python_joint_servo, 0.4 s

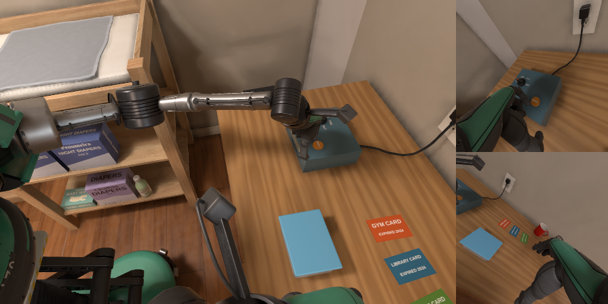R joints 96 40 -57 105 58 -98 52, 582 -133 253, 0 0 -100, 100 0 0, 96, tips 15 -12 123, 21 106 124, 4 106 125, -13 107 122, -28 104 102. L joints 85 26 -56 63 35 -89 83, 728 227 99, 7 -22 -97, -60 -79 13, 36, tips 16 -10 118, 15 -80 113, 6 -44 75, -10 -40 66, -21 -39 60. Torso joints 153. Camera 510 -149 625, 2 61 -79, 99 -15 -9
right.servo_j([1.674, 0.700, -0.989, 1.826, 1.012, -1.713, 0.909])
right.gripper.move(0.096)
right.move_thumb(0.015, -0.012, 0.123)
right.move_index(0.021, 0.106, 0.124)
right.move_middle(0.004, 0.106, 0.125)
right.move_ring(-0.013, 0.107, 0.122)
right.move_little(-0.028, 0.104, 0.102)
left.servo_j([1.486, 0.452, -0.973, 1.101, 0.606, -1.557, 1.445])
left.gripper.move(0.036)
left.move_thumb(0.016, -0.010, 0.118)
left.move_index(0.015, -0.080, 0.113)
left.move_middle(0.006, -0.044, 0.075)
left.move_ring(-0.010, -0.040, 0.066)
left.move_little(-0.021, -0.039, 0.060)
torso.move(0.153)

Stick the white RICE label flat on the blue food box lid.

left.servo_j([1.379, 0.576, -0.954, 1.350, 0.498, -1.675, 1.759])
left.gripper.move(0.023)
left.move_thumb(0.017, -0.021, 0.106)
left.move_index(0.017, -0.072, 0.106)
left.move_middle(0.006, -0.044, 0.074)
left.move_ring(-0.010, -0.040, 0.065)
left.move_little(-0.021, -0.039, 0.059)
